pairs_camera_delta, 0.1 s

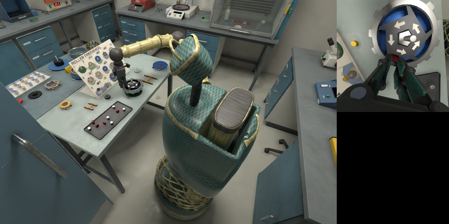R -339 -209 1191, -3 67 74, 49 65 -58, 17. Base. Camera 837, 2 -68 -74

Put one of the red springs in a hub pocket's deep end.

position x=-1 y=+1 z=+7 grip=-6
